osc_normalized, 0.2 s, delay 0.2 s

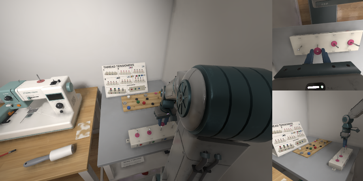R 360 -125 113, 0 0 -100, 2 100 0, 27. Base. Camera 9 128 633, 79 -20 -57, -25 -97 0

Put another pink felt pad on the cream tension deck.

[-0.001, 0.000, -0.054, 0.000, 0.000, 0.000, 1.00, 0.000, 0.000, 0.000]
